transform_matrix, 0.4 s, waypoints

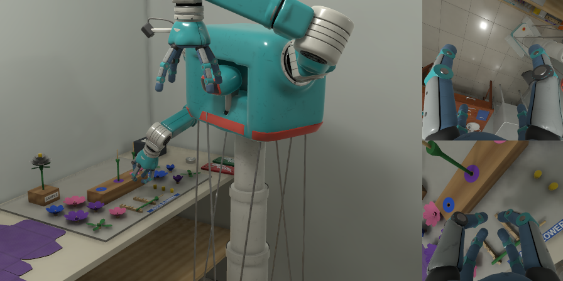R 177 -425 904, 13 -50 -85, -32 79 -52, 26, tips 0 -19 123, 20 0 123, 0 20 123, -20 0 123. L 424 313 1393, 0 0 -100, 0 -100 0, 126, tips 0 73 123, 73 0 123, 0 -73 123, -73 0 123. Base. Camera 1009 1225 1590, -55 -78 -29, -82 57 0
right matrix: -0.939 -0.317 0.133 0.177 -0.340 0.794 -0.505 -0.425 0.055 -0.519 -0.853 0.904; gripper: 0.026; thumb: 0.000 -0.019 0.123; index: 0.020 0.000 0.123; middle: 0.000 0.020 0.123; ring: -0.020 0.000 0.123
left matrix: 1.000 0.001 -0.002 0.424 0.001 -1.000 -0.001 0.313 -0.002 0.001 -1.000 1.393; gripper: 0.126; thumb: 0.000 0.073 0.123; index: 0.073 0.000 0.123; middle: 0.000 -0.073 0.123; ring: -0.073 0.000 0.123
base: 0.000 0.000 0.000

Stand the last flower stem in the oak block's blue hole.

right matrix: -0.994 -0.018 0.109 0.173 -0.046 0.964 -0.263 -0.397 -0.100 -0.267 -0.959 0.893
left matrix: 1.000 0.001 -0.003 0.424 0.001 -1.000 -0.001 0.313 -0.003 0.001 -1.000 1.393
